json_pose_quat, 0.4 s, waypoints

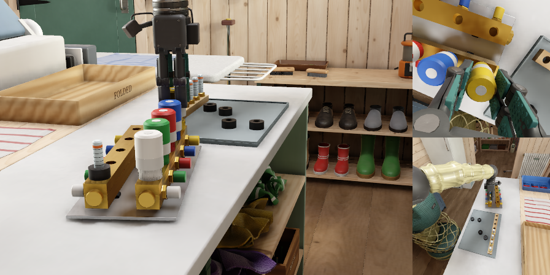R 698 101 117, -1 0 -100, 8 -100 0, 37. Camera 471 1144 350, 15 -95 -28, -99 -15 -2
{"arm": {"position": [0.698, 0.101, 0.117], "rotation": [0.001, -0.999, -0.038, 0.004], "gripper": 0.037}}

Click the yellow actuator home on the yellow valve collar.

{"arm": {"position": [0.697, 0.101, 0.100], "rotation": [0.001, -0.999, -0.035, 0.003], "gripper": 0.000}}
